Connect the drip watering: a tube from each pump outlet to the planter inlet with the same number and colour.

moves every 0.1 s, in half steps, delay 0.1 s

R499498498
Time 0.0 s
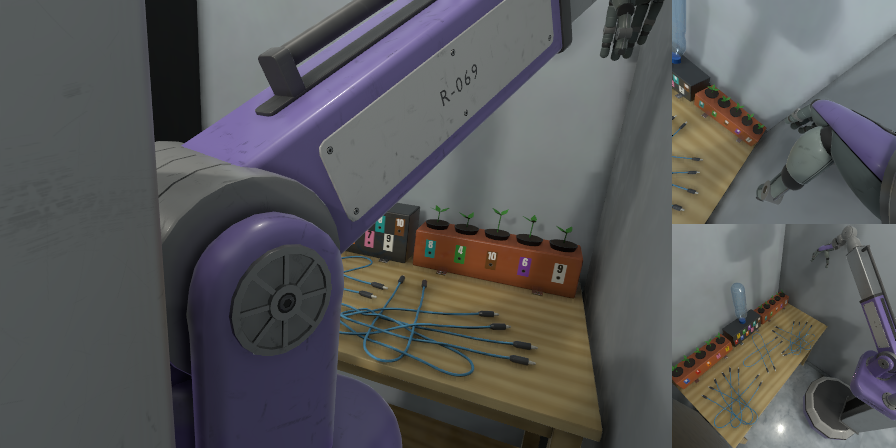C517 R610481441500600500538500593093t515490622i521603619m504605623r487605619l472601598e586443400

Rm500499500
Ri498500500m500485501r500493502l500498501
Ri496500500m500461494r500464501l501481507
Ri495500500m501442477r501442485l504457503
Rm502448466r503438464l509439482
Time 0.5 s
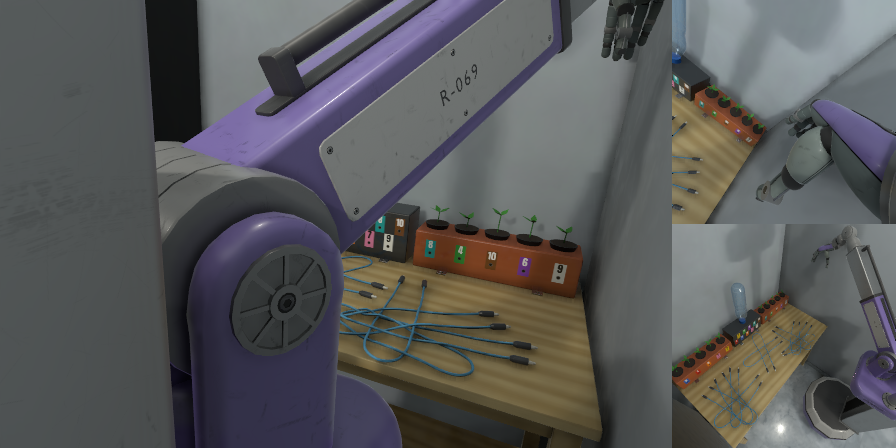C517 R610481441500600500538500593081t515490622i518603619m504568618r487572621l473583605e586443400

Rm502469470r504460461l509451468
Ri499500500r503483471l507473470
Rm501497493r501497489l503492483
Rm500499497r500499495
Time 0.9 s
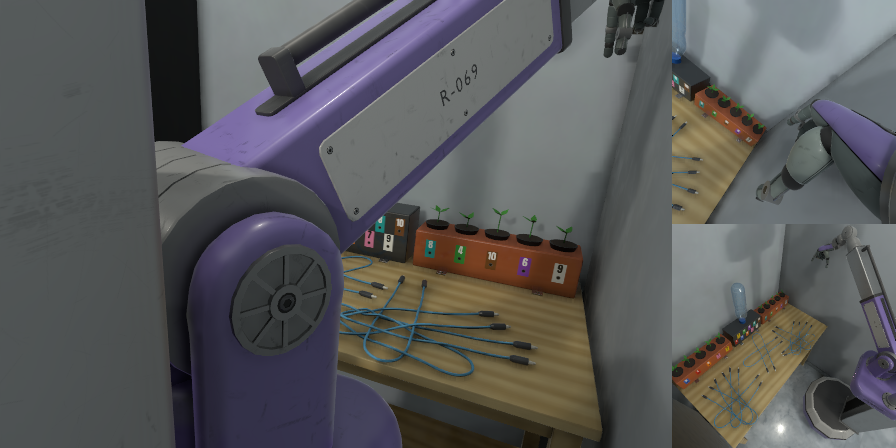C517 R610481441500600500538500593065t515490622i516603619m506537588r491532581l481533574e586443400

R499500498r500499497
Rl501500498e500500500
Rl501500499e499498498
Re500498500
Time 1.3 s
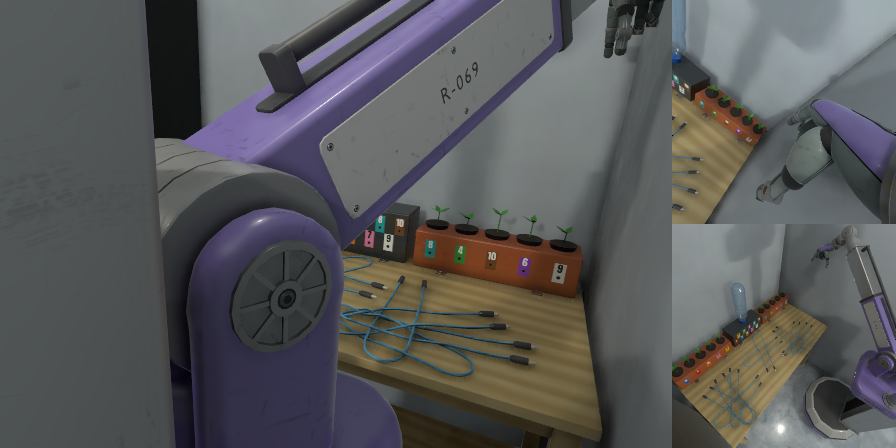C517 R610481441500600500538500593065t515490622i516603619m506537587r491532579l482532571e586443400

Re499498498
Re497496499
Re499498498
Re499496498
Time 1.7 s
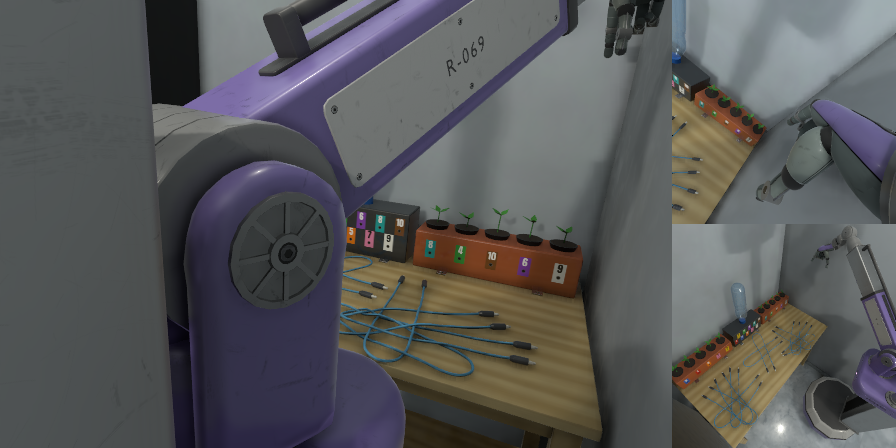C517 R610481441500600500538500593065t515490622i516603619m506537587r491531579l482532571e586443400

Re497494499
R499498498e497494499
Re497496499
hold
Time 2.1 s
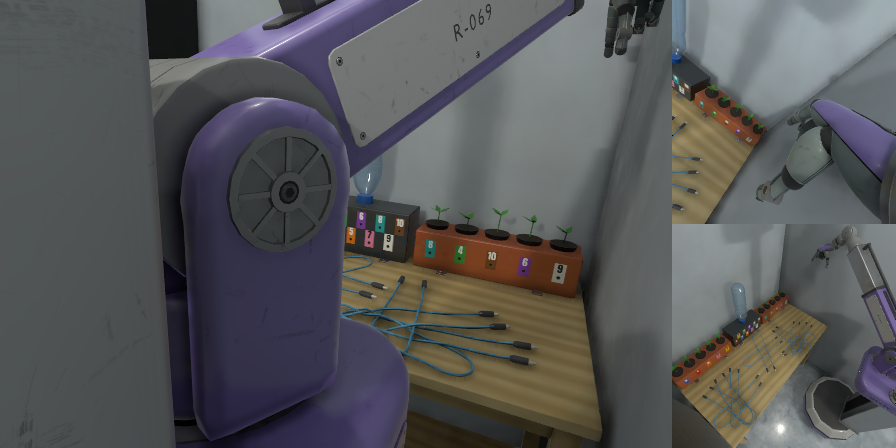C517 R610481441500600500538500593065t515490622i516603619m506537587r491531579l482532571e586442400

hold
hold
hold
hold
R481508500501508502500t500501500
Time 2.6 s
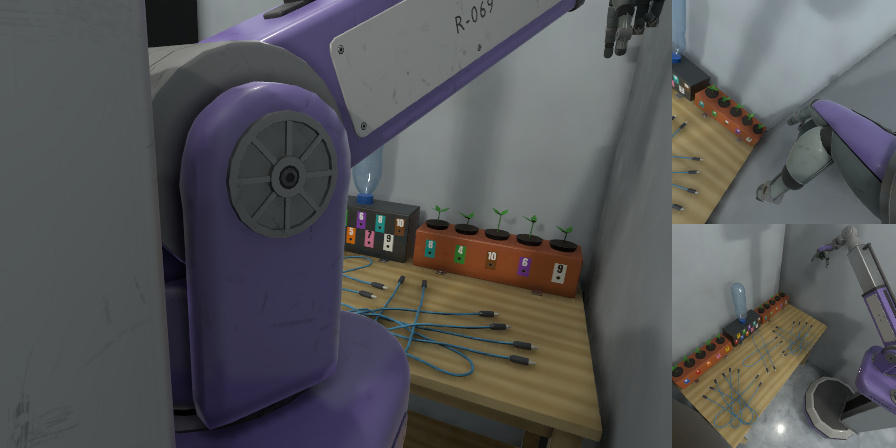C517 R610481441500600500538500593065t515490622i516603619m506537587r491531579l482532571e585442400

R461522503501516504500t500504500i500496501
R436536505504528505500t500508500i500493502
R424546507504534505500t500510500i500491503
R416550507504538507500t500510499i499492502
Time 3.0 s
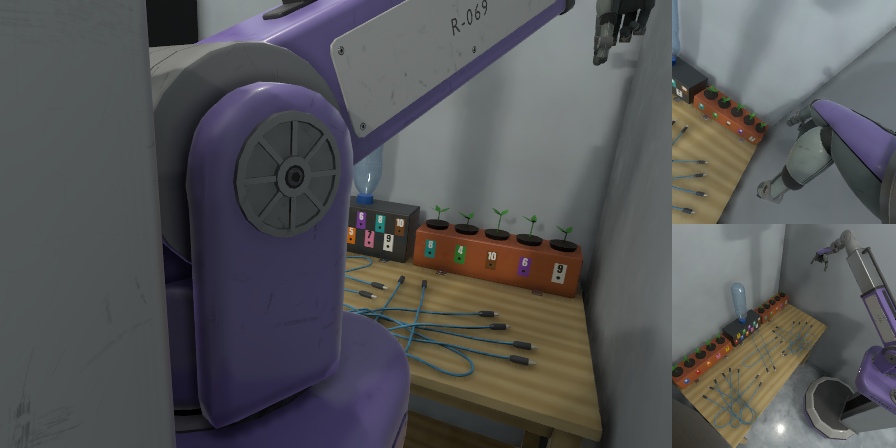C517 R601486442497600502550500587057t515496622i516598620m506537587r491531579l482532571e573448400

R412552509504538507500t500510495i499492500
R414552508504538507500t500511488i499491493
R414552508504538507500t500510488i500490488
R414552508506538506500t501510489i502490485
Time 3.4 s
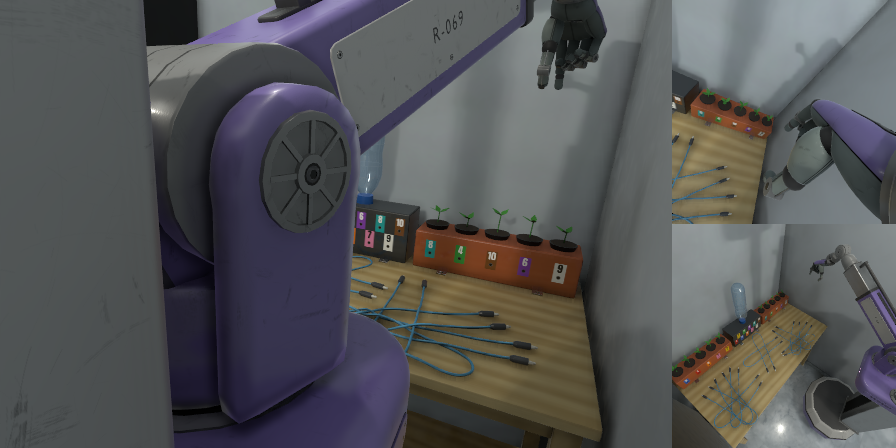C517 R584497444494600506571500571037t515510614i515587619m506537587r491531579l482532571e553459402

R416550507506538506500t501509493i502490489
R416552507506538506500t502510495i502490495
R417552509506538504500t501510497i501490498
R415552510508538504500t501506498i501494499
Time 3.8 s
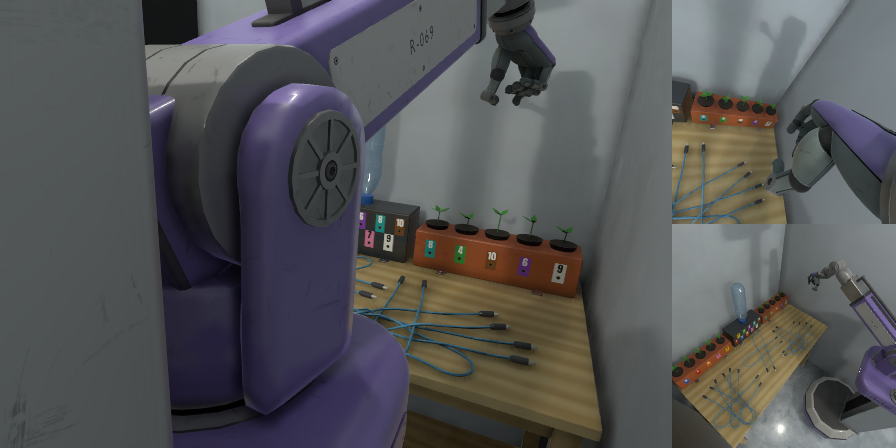C517 R567508446492599512587501549019t517521605i517574606m506536587r491531579l482532571e534469404

R415552510508538504500i500494499
R414556508508538504500t500502500
R420556508508536504500t500502500i500497500
R439548506506528504500t500502500
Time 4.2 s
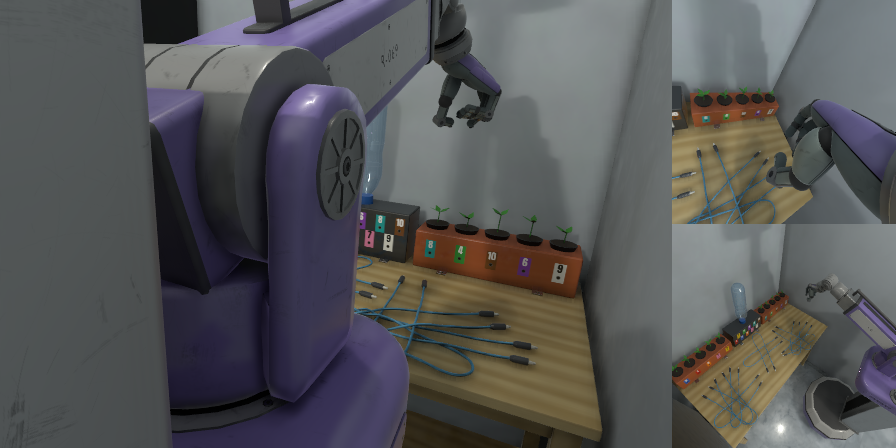C517 R550519449495598519597500525011t517526604i518568605m506536587r491531579l482532571e516479406

R463536502503518503500t500503498i501495498m500499499r500500498l501500499
R485520499t500499500i500499500m500500501r500500499l501500500
Rt500501499i500498499m500500501
R502498499500500500500t500500501i499502501l500500501
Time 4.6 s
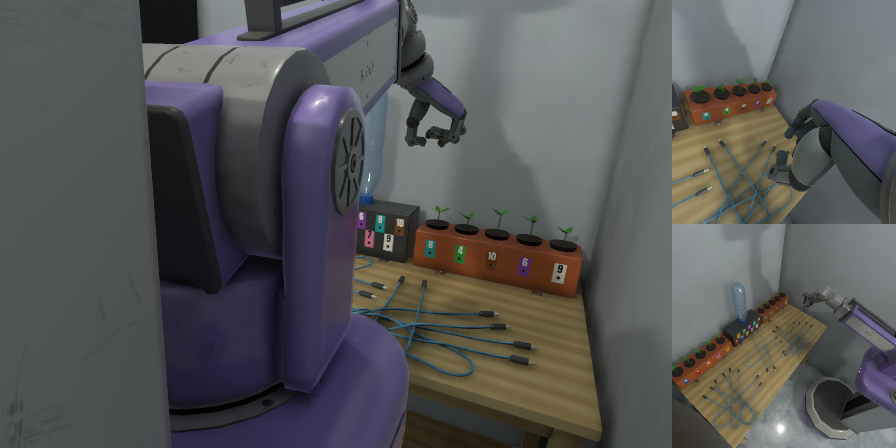C517 R543525449496597522599501514007t517528603i518565604m506536586r491532578l482532570e511483408

R502498499i500502501
hold
B501502500
B503508500
B506517500
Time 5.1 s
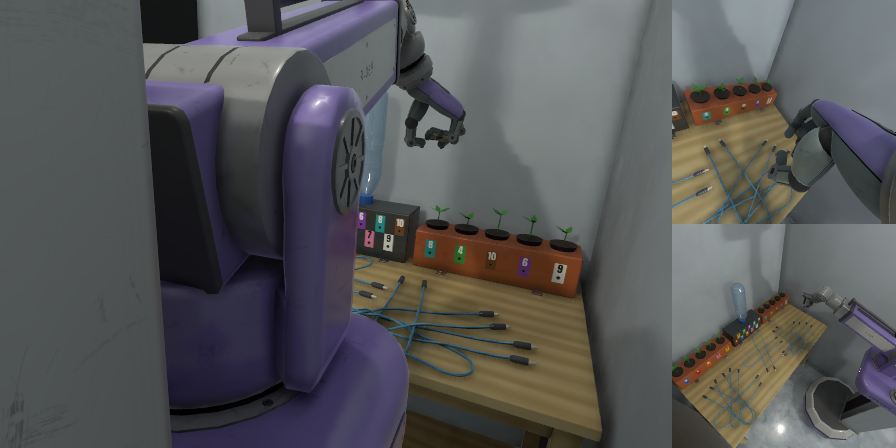C517 R543525450496597522599501514008t517529604i518567605m506536587r491532578l482532570e510483409

B510527500
B513535500
B516543500
B518549500
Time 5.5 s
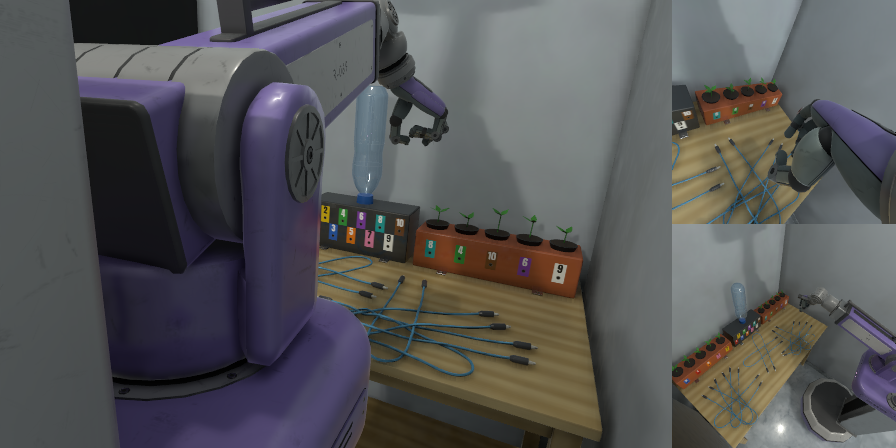C517 R533525458496597522599501514008t517529604i518567605m506536587r491532578l482532570e499483419

B521555500
B523560500
B524564500
B524566500
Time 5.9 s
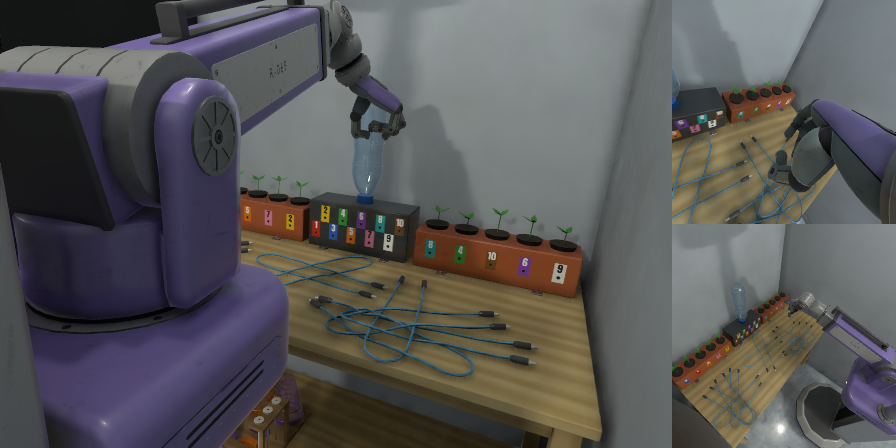C517 R515525476496597522599501514008t517529604i518567605m506536587r491532578l482532570e480483436

B525568500
B524567500
B524566500
B523562500
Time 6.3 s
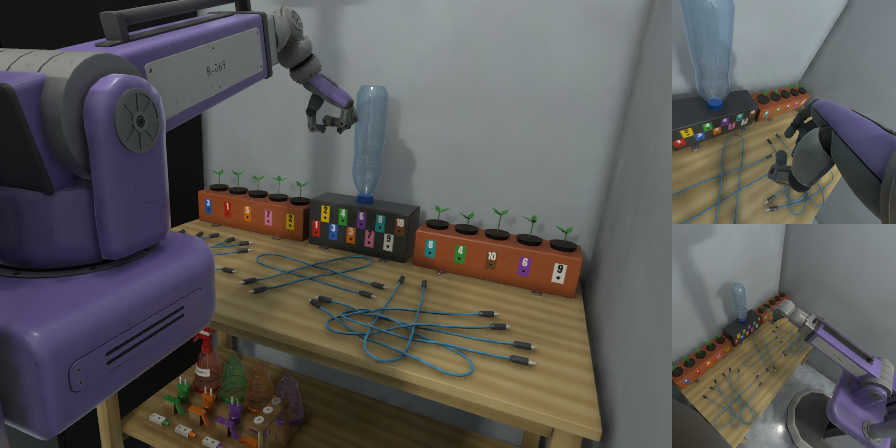C517 R492525496496598522599501514008t517529604i518567605m506536587r491532578l482532570e457483457

B522558500
B520553500
B517546500
B514538500
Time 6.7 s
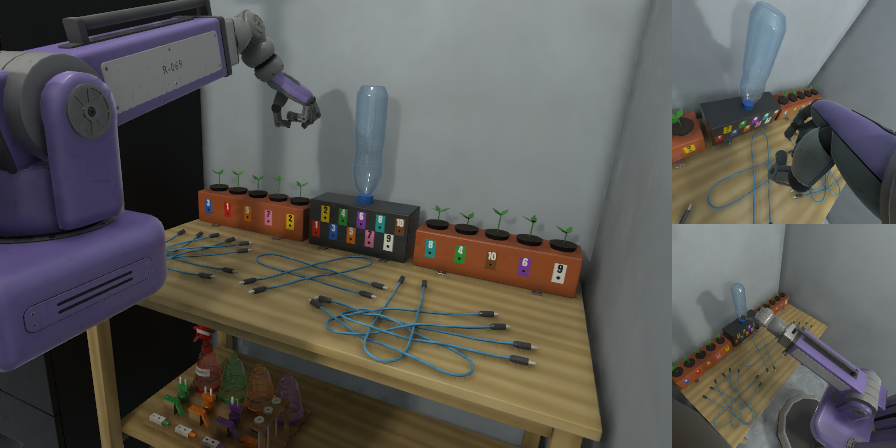C517 R473525513496598522599501514008t517529604i518567605m506536587r491532578l482532570e440483473

B512531500
B509523500
B505513500
hold
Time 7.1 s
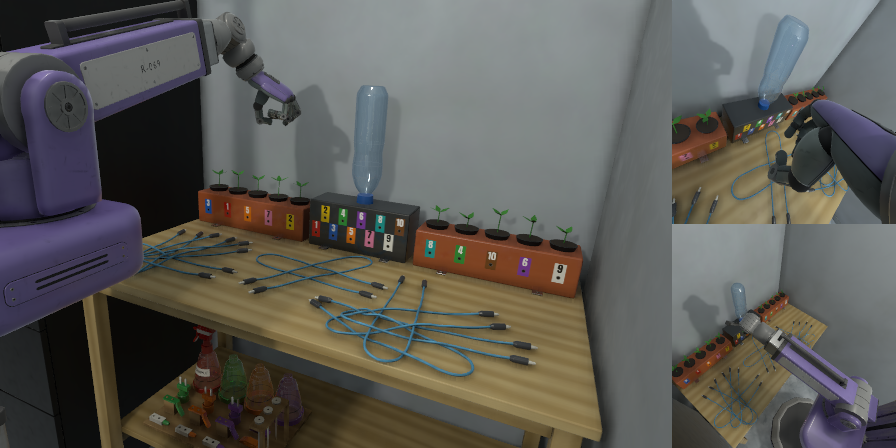C517 R464526522496598522599501514008t517529604i518567605m506536587r491532578l482532570e432483480

hold
hold
hold
R485516507502508499500
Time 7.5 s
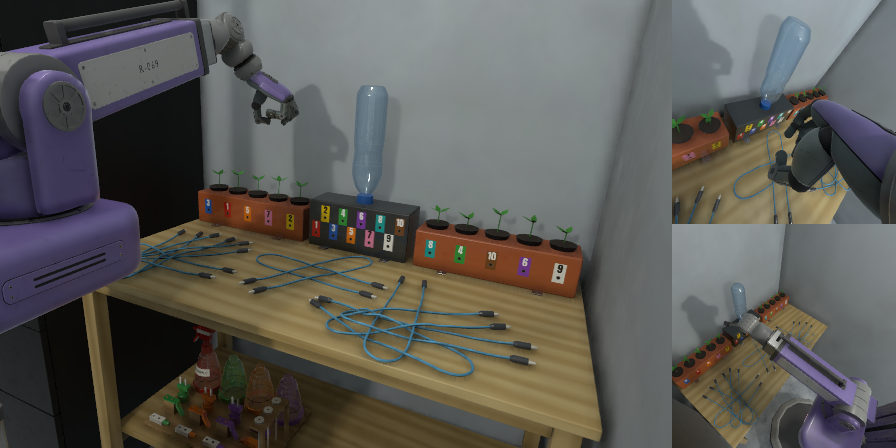C517 R464525522496597522599501514008t517529604i518567605m506536587r491532578l482532570e432483480

R472534511504516501500
R453556522504524501500
R442570528507530502500
R433580533507536502500
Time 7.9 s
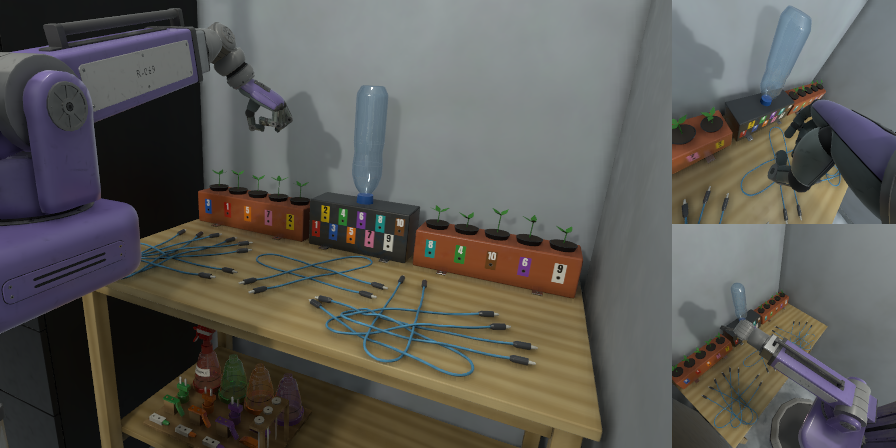C517 R457533525498597525600501502008t517529604i518567605m506536587r491532578l482532570e423492486

R432580531508536499500
R433578533508536499500
R433578533508534499500
R433578533508536499500
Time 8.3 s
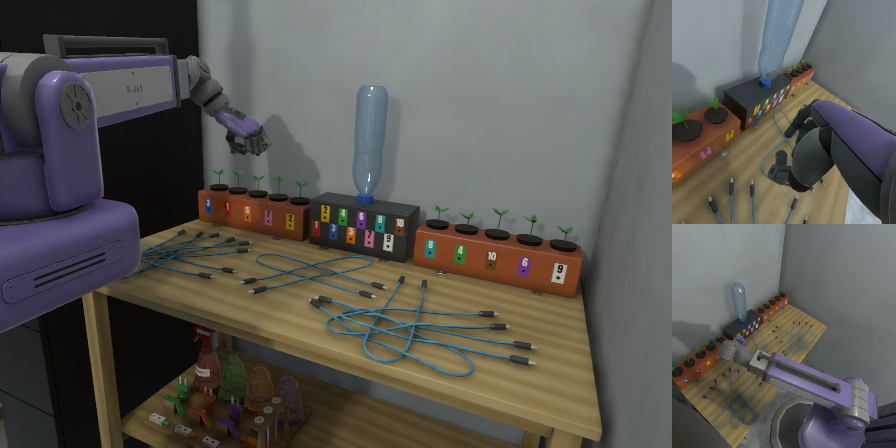C517 R444550532506595530597501477008t517529604i518567605m506536587r491532578l482532570e410506497

R432578531508536499500
R433578533506536500500
R433580533506534500500
R435580533508534497500
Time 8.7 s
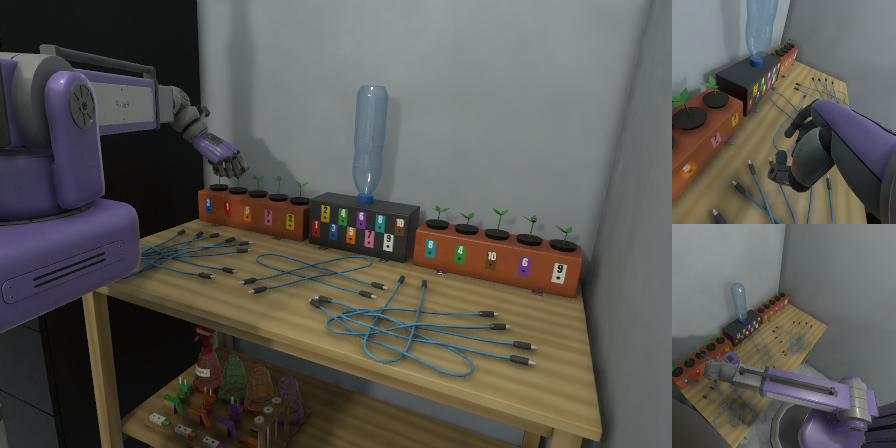C517 R431566539515594532589501454008t517529604i518567605m506536587r491532578l482532570e396520509

R435580533508536497500
R438578534506536498500
R438580534506534498500
R444586534505532496500
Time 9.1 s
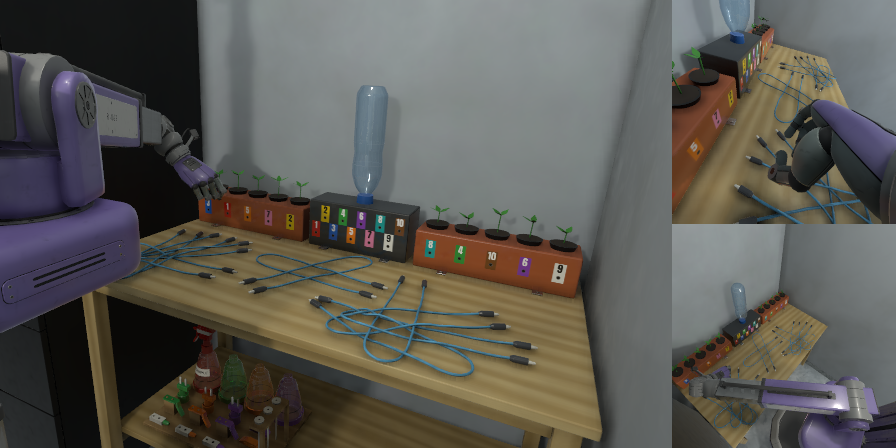C517 R418582546525591532575502434008t517529604i518567605m506536587r491532578l482532570e384535523

R452588533505528496500
R472570524504520499500
R490548514
R501522504501504502500
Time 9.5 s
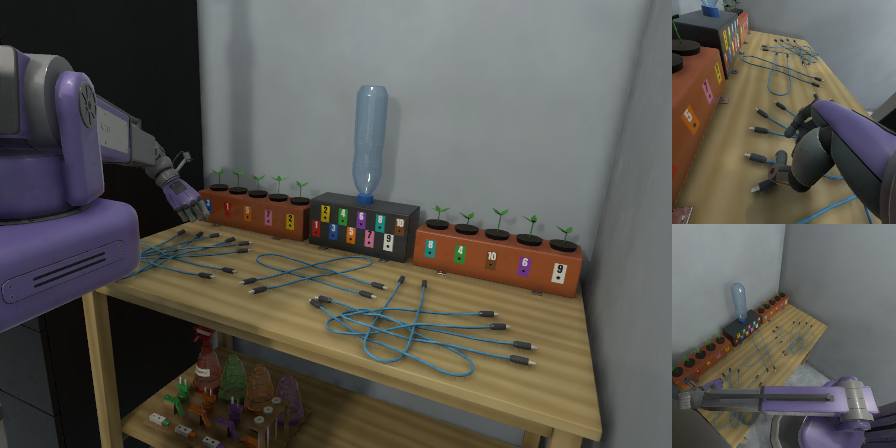C517 R410598552533590529562502422008t517529604i518567605m506536587r491532578l482532570e377548533

hold
R501498497500500500500
hold
hold
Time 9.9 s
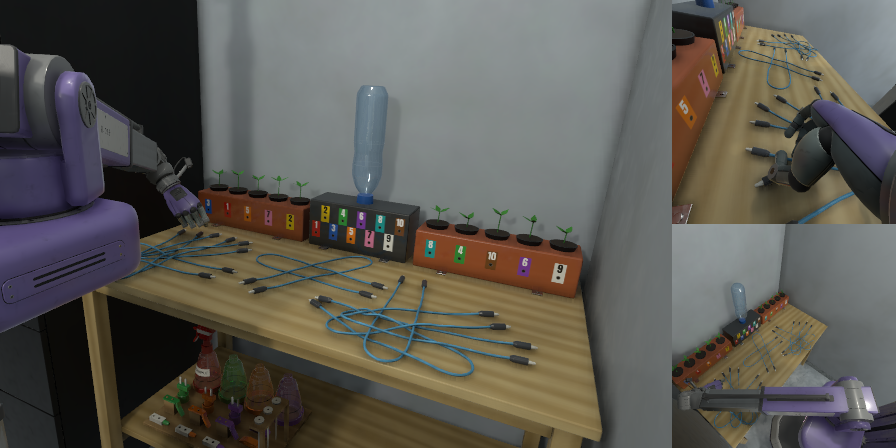C517 R410600553533590529562502421008t517529604i518567605m506536587r491532578l482532570e377550534

R502496499
hold
R504494499
R503494497
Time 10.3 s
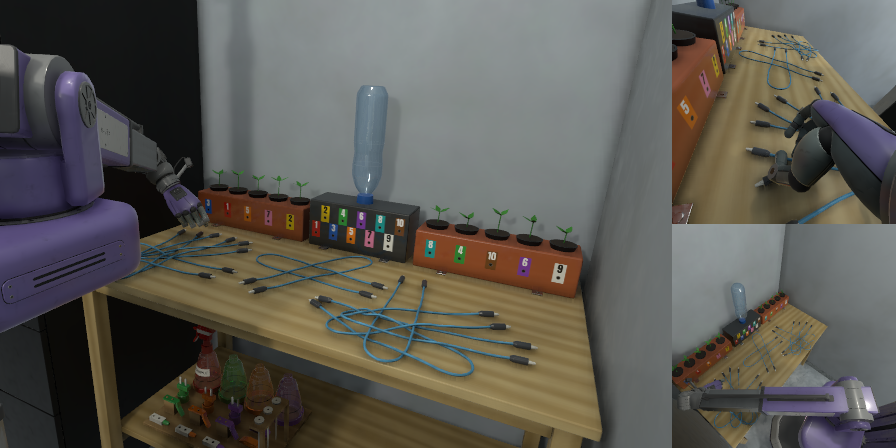C517 R410600553533590529562502421008t517529604i518567605m506536587r491532578l482532570e378549534

hold
hold
hold
R508506506
R515516514
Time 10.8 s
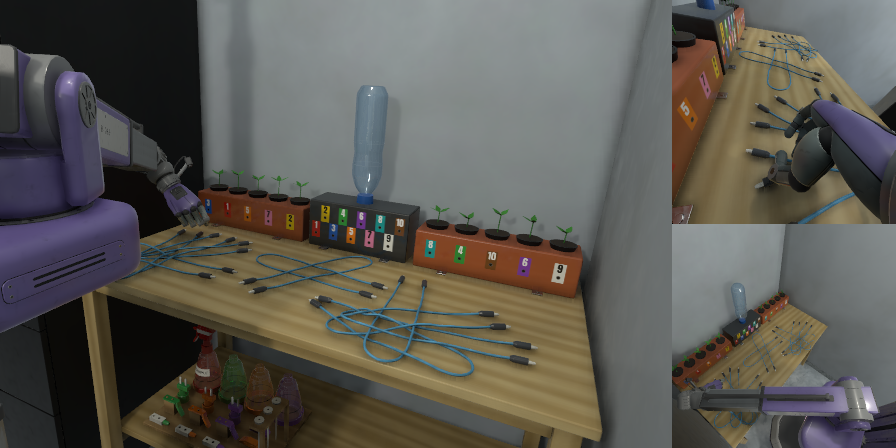C517 R411600553533590529562502422008t517529604i518567605m506536587r491532578l482532570e378549534

R524528521500498500500
R527536523
R520532516
R511524509
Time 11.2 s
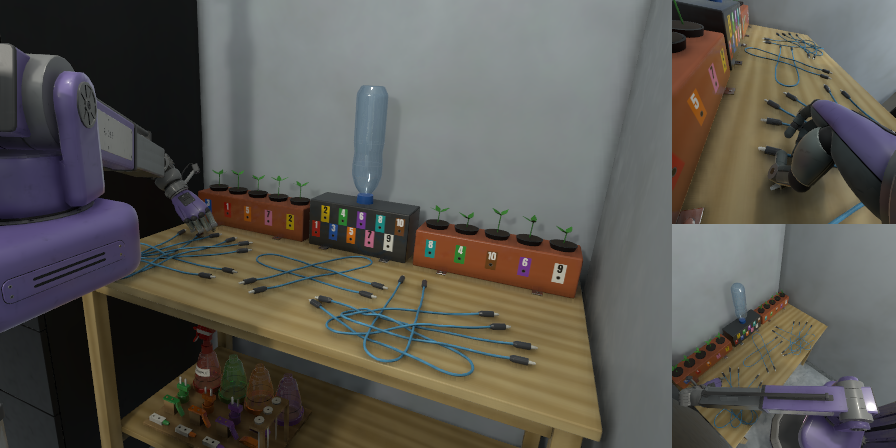C517 R415607557533590529563502422008t517529604i518567605m506536587r491532578l482532570e382555538

R505510503
hold
R501498497
hold
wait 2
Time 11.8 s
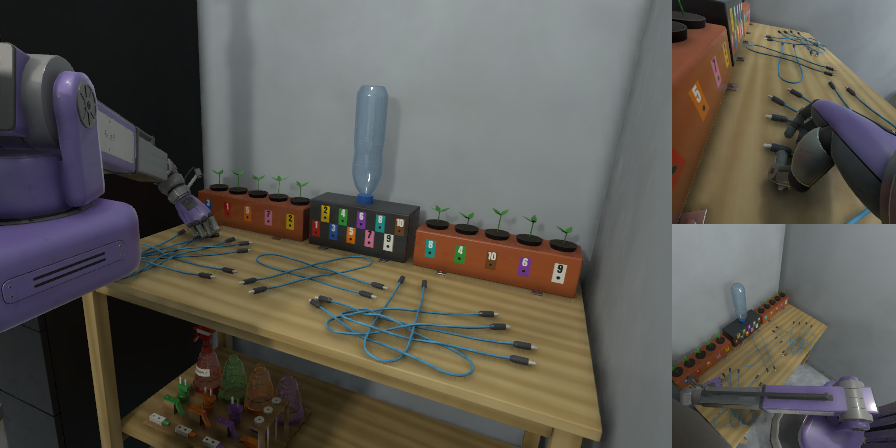C517 R416608558533590529563502422008t517529604i518567605m506536587r491532578l482532570e382557539

hold
R501498497
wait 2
R499502498501498502500
R499506498
R501508497
R501510497
R501510497
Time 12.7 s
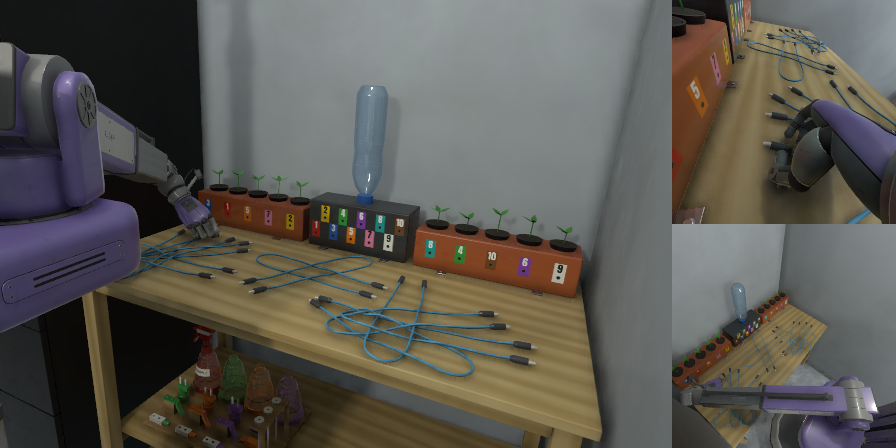C517 R415610558532590530563503423008t517529604i518567605m506536587r491532578l482532570e382558538

R501510497
R501510497
R501498497
hold
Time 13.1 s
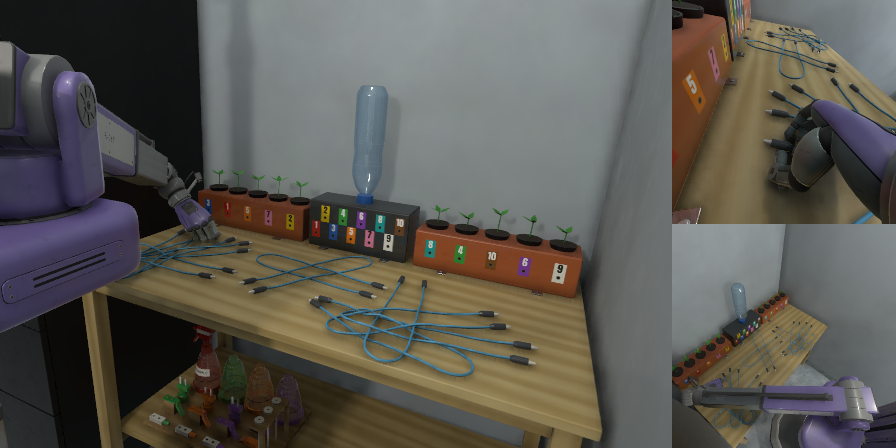C517 R416612558532590530563503423007t517529604i518566604m506536587r491532578l482532570e382559538

Ri499501501
hold
hold
hold
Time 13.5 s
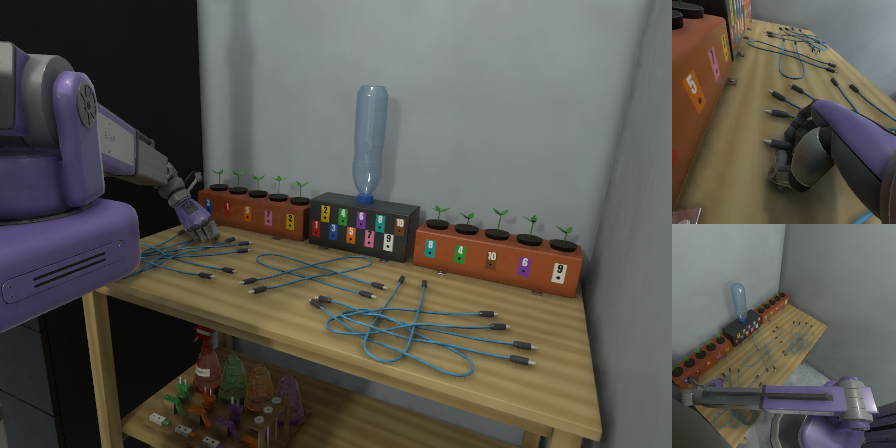C517 R415611558532590530563503423008t517529604i518567605m506536587r491532578l482532570e382559538

R500502500
R500506500
hold
hold
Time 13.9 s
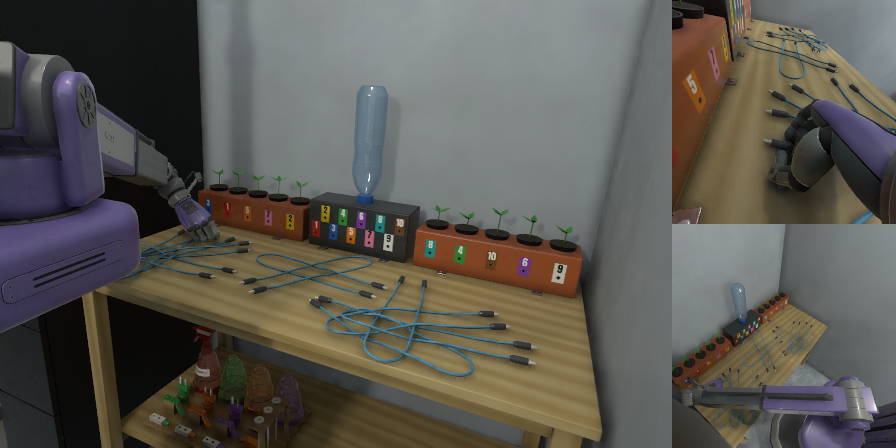C517 R415612558532590530563503423008t517529604i518567605m506536587r491532578l482532570e382559539

hold
Rt500503500i500497500
Rt500505500i500496500
hold
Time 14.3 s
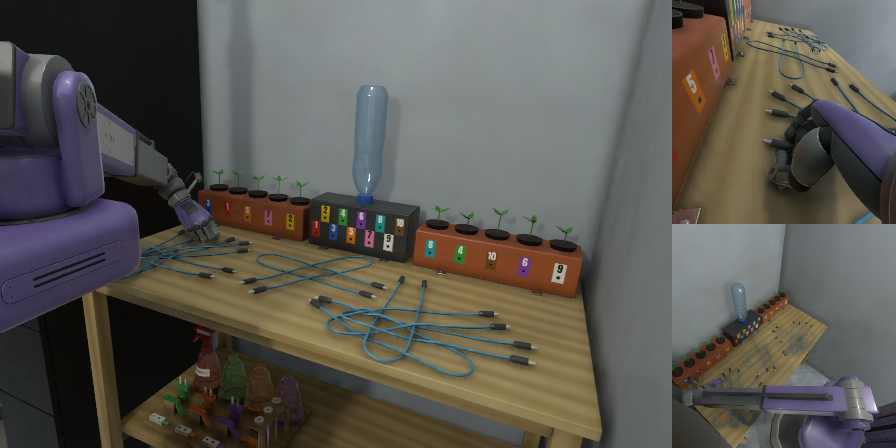C517 R415612558532590529563503423006t517530604i518565604m506536587r491532578l482532570e382560539

Ri500496500
Ri501496500
Rt500502500
Rt500502500i501496500
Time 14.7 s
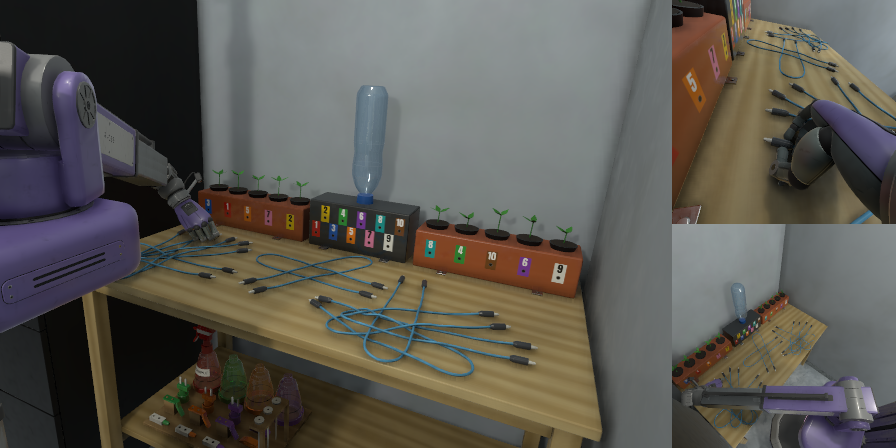C517 R415612558532590530563503423000t518534604i519560604m506536587r491532578l482532570e382560539

Rt500503498i500496498m500500499
Rt501514492i502486491m500499496r500499496l501500497
Rt503524485i505479483m500498496l502499496
R501488497t503526482i505477481m500498496r500499496
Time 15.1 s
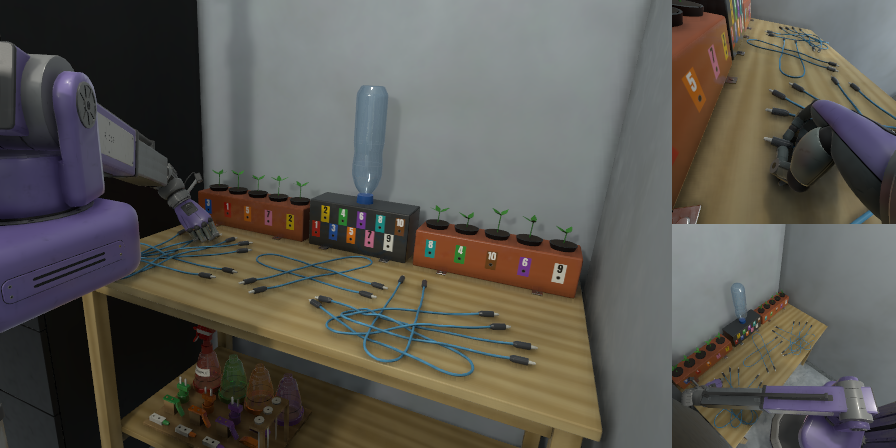C517 R415612558532590530563503423000t518535603i520557603m506536585r491531577l482532569e382560539

R501468497m500498496r500499496l502500496
R500446500498492501500i504481485m500498496r500499496l502500496
R499432503498482501500t503522485i503484489m501499496r500499496
R494436506499474503500t502517489i502487492m501499496r500499496l501499496
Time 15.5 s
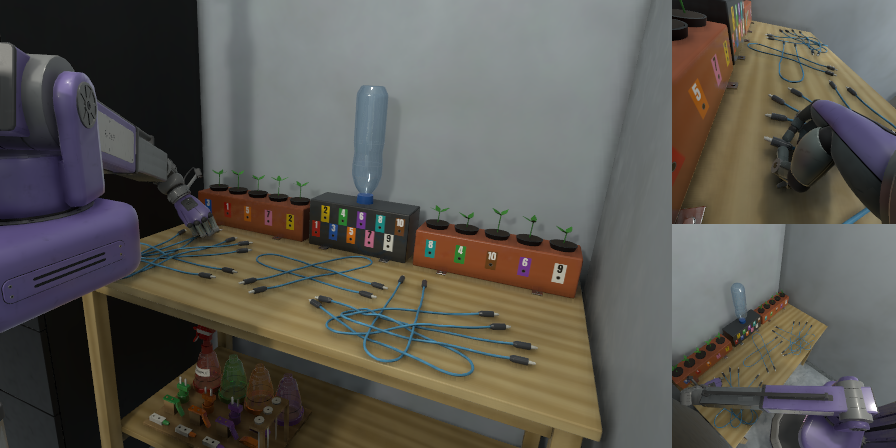C517 R415605558531590530566503425000t517536605i520555602m506533580r492530573l483531563e382552537

R491456510499468503500t502513491i502490494m500499496r500499496l500499496
R487478511498464501500m500499496r500499496
R485490511498464501500m500499496r500499496l500500497
R489502523499466503500i502489493m500499496r500500496
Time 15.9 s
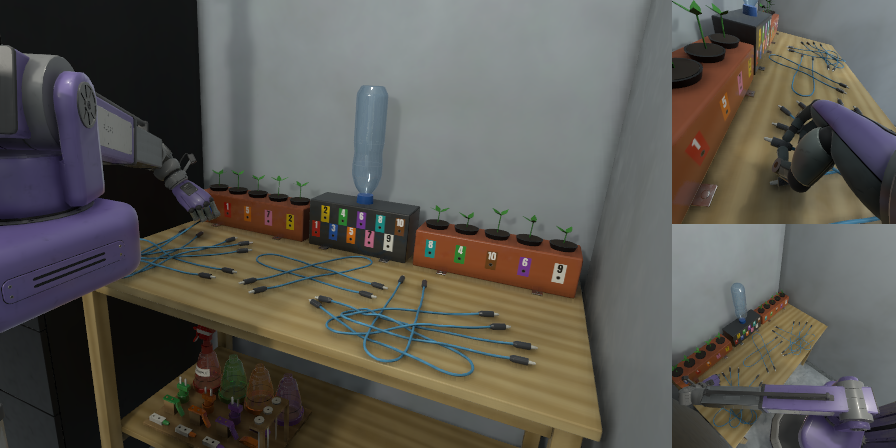C517 R413598560522591535581502441000t517536606i519556603m507532575r492529569l483530559e380546532

R499518540501468502500
R508526548500476500500m500500497r500500496l500501499
R512524540500488500500t502516489i502487491m500501498
R511514526t503518486i502485488r500500497
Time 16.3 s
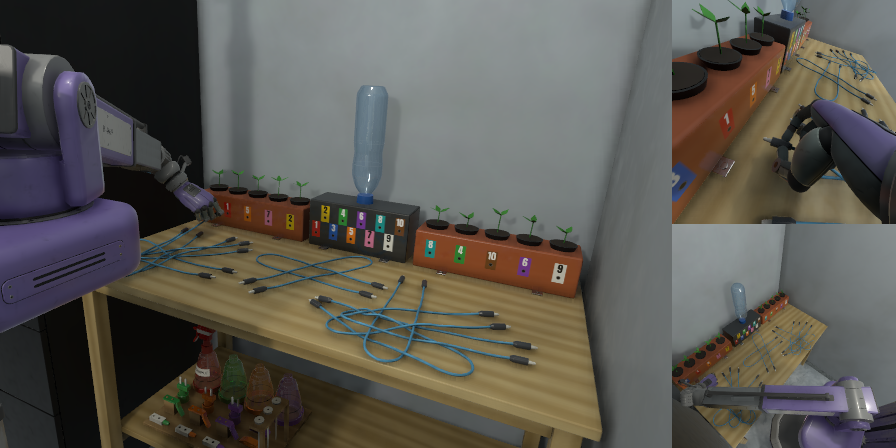C517 R412601568515592537590502457000t517536606i521556603m507531572r492528565l483531557e382550535

R508506510t502514490i501488492m500501498
Rt502513491i502489493
hold
hold
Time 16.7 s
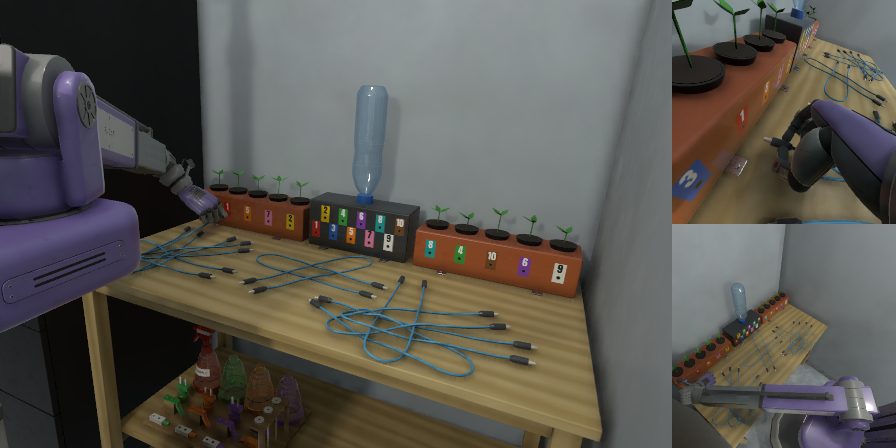C517 R413603571515592537591503458000t517536606i520556603m507532570r492528564l483531556e382551536

R507492515504506499500
R513488532506512498500
R516490535504510499500
R513494527502506499500
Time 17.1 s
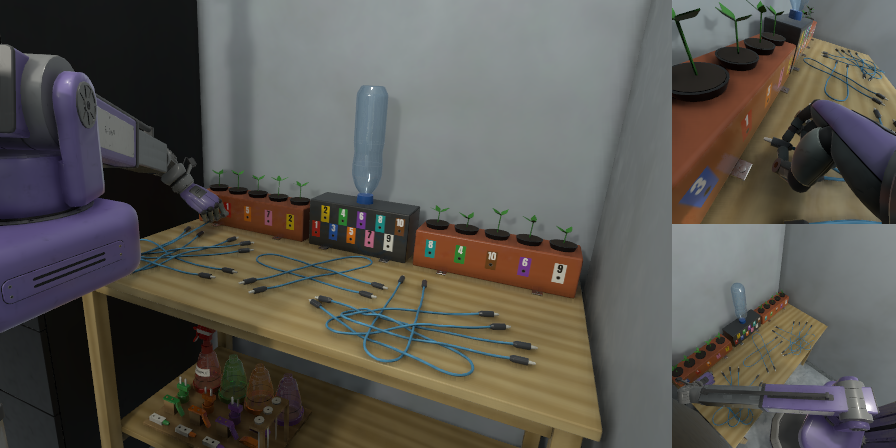C517 R415602575517591539589503454000t517536606i520556603m507532570r492528564l483531556e383550542

R510496516
R506498513
R507498508
R507498508
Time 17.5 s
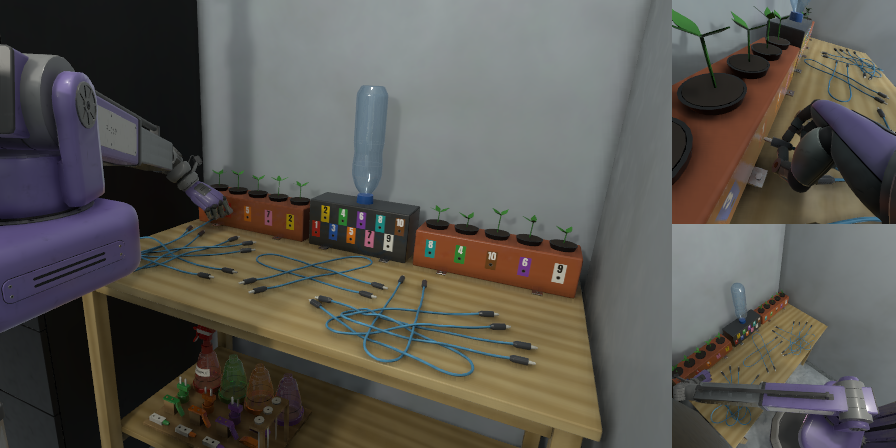C517 R416602579518590539588503452000t517536606i520556603m507532570r492528564l483531556e384551545

R504498505
R503498503t504515489i503487491l501500501
Rt504518487i503485489
Rt505520484i504483486
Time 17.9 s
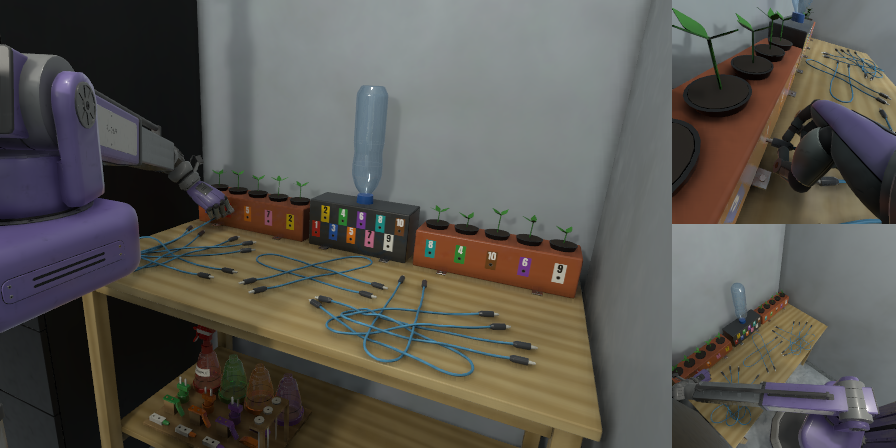C517 R417602579518590539588503452000t516536605i519556603m507532570r492528564l483531556e385550546

Rt505523482i505481484
Rt506526479i506479481
R503500503
R504500505
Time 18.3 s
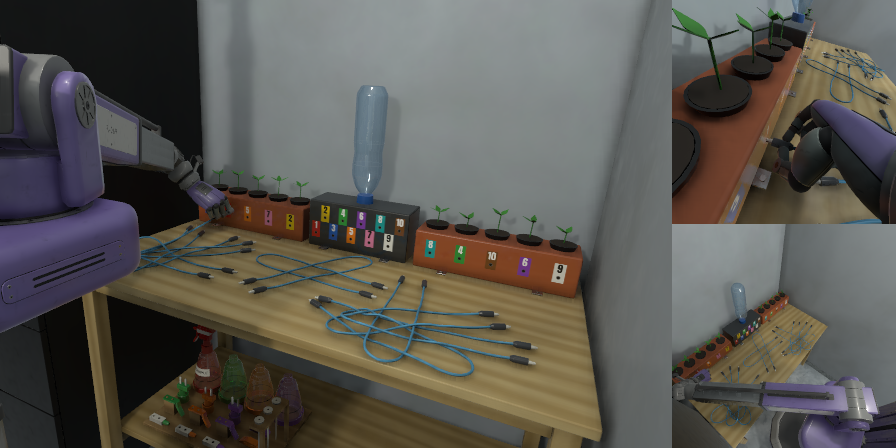C517 R417602580518590539588503452000t516536605i519556602m507532569r492529564l483531556e385551546

R504500507
R505500509
R506500513
R508500516
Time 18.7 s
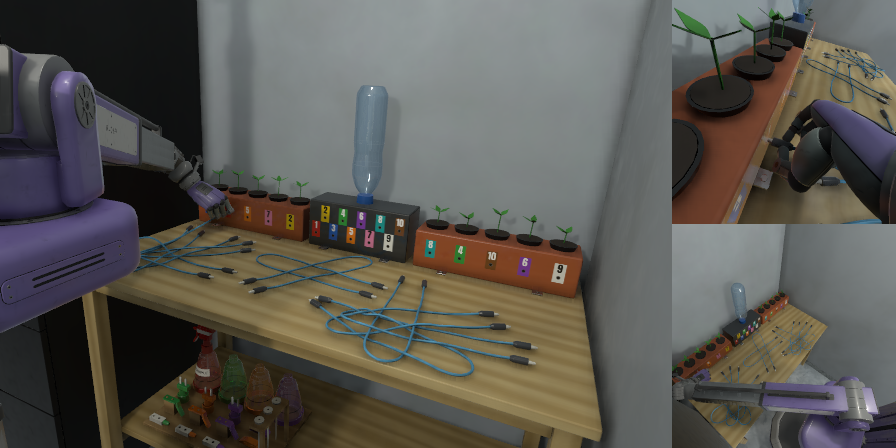C517 R417602580518590539588503452000t516536605i519556602m507532569r492529564l483531556e385551547

R510500522
R511500526
R511502528
R511502528
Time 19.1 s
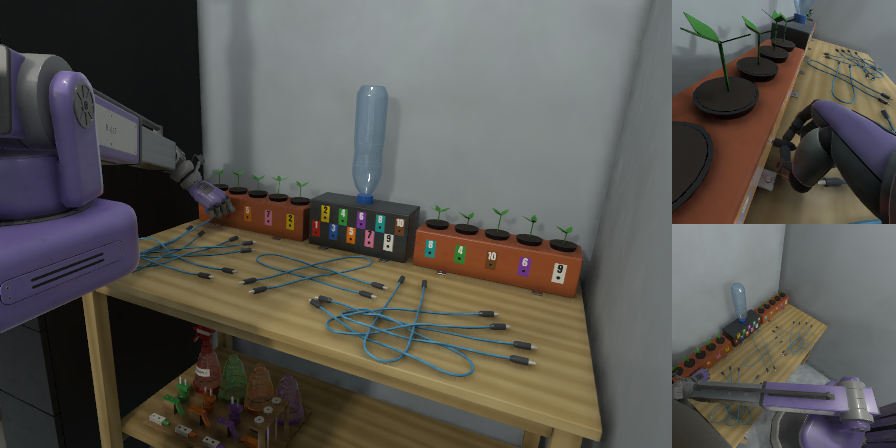C517 R418601582518590539588503452000t513538604i519557603m507532569r492529564l483531556e385551549

hold
hold
R503500508t506519486i504482486
R499500498t502507496i501493496r500500499
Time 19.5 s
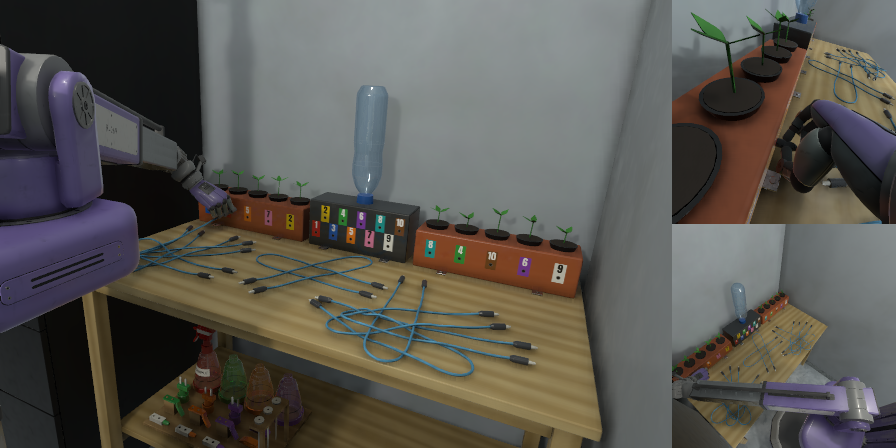C517 R418602583518590539588503452000t513538604i519557603m507532569r492529564l483531556e385551550

R499500496t500499500i500501500r500499500l501500500
R499500498r499500500l500500499
R499500498t500499499i500501500r500500499l499500500
R498498494t500499499r500501500l500500501
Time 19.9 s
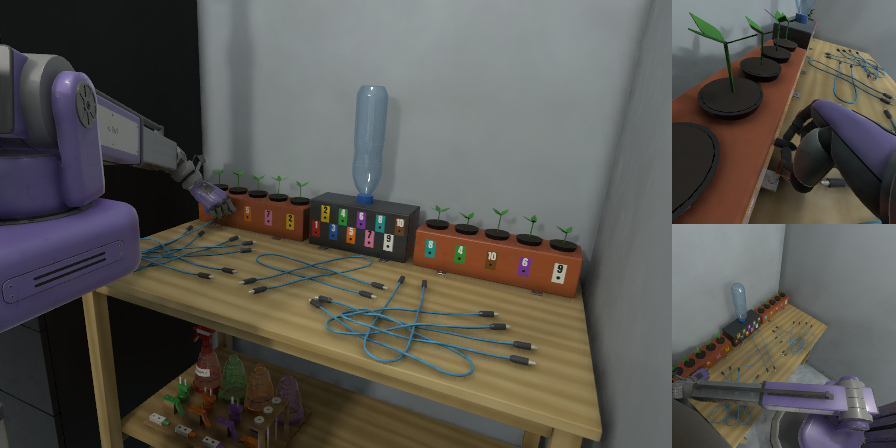C517 R418602583518590539588503452000t512537605i519559603m507532569r492528564l483531556e385551549

R494482481t500497501i499502501l500500501
R490464463t501493500i499507502m500500504r500500503l501499504
R495450436500502500500t503492500i498508502m500501507r500500503l500500508
R506454411t504495499i499506501m500502512r499501509l500500506
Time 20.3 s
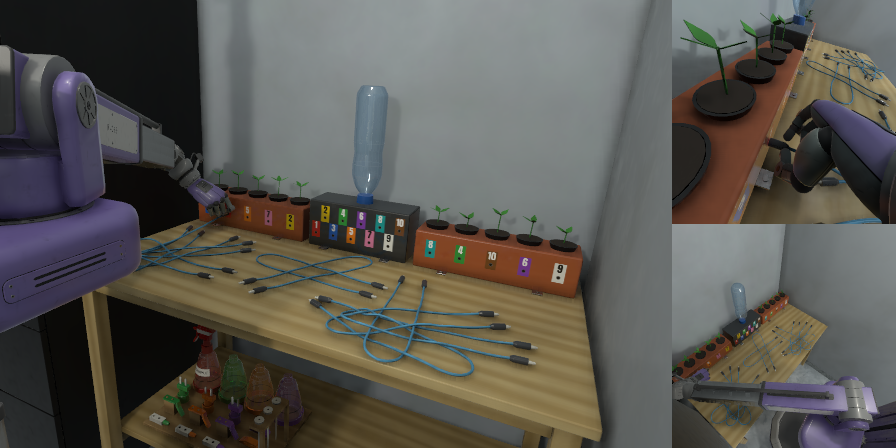C517 R416598578518590539588503452001t513532605i518563604m507532571r492529566l483531558e384546542

R522474397502506499500m500502508l500501509
R537496390502508499500t502500500m500501504l500501505
R544514394499508498500i500499500m499501503r500501503l500501505
R544524405499506498500m499501503r500501503l500501504
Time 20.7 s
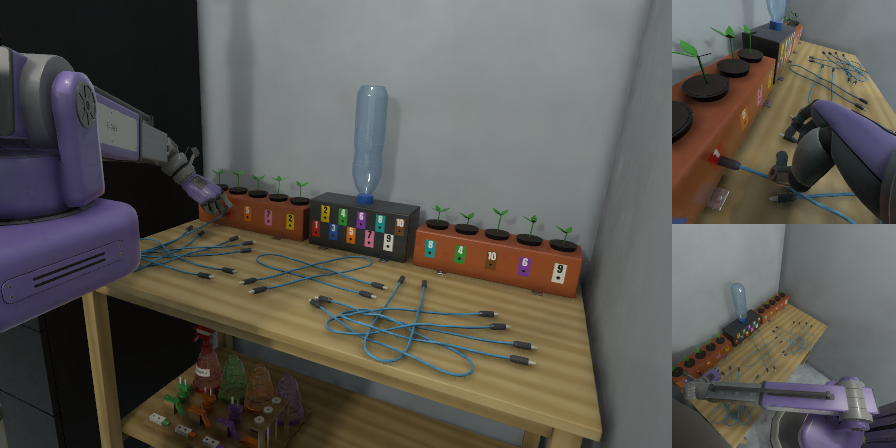C517 R421594558520590539586503449008t517528604i518568605m507534580r491530575l482531566e389544523

R533534440500506500500l500501502
R520536477500504500500m500501503r500501502l500501502
R510524499m500501503l500501502
Rm500501503
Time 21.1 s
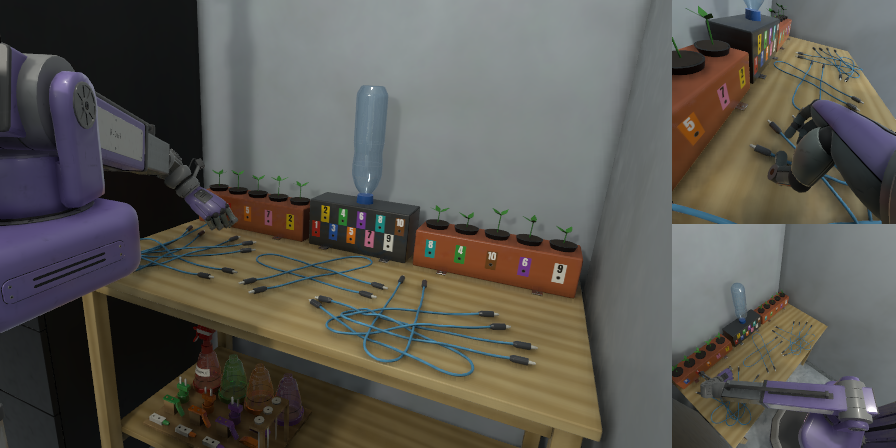C517 R427600548521590539584503447008t517528604i518567605m506535584r491531578l482532569e393549517

hold
Rm500501502
R501498497
R505504503
R511516513
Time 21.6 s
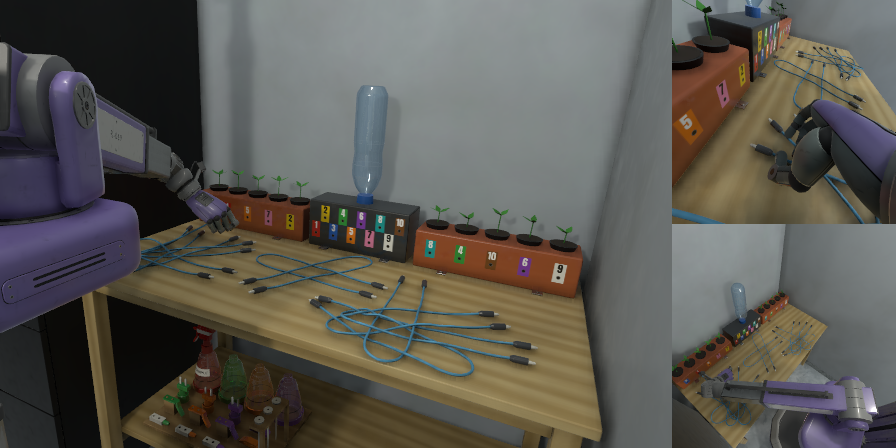C517 R427601548522590538584503446008t517528604i518567605m506536587r491531579l482533570e393550517

R518532521
R518546523
R517548518
R510538509
